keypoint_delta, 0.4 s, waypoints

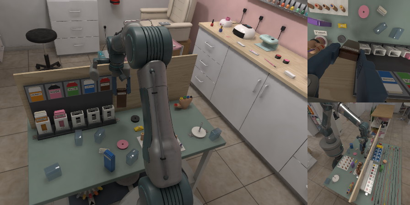R -109 646 854, 0 100 3, -98 0 -22, 49. Base. Camera 878, 7 63 77, 99 -12 0

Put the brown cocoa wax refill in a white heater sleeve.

R435512512488500510508500490 B500500500
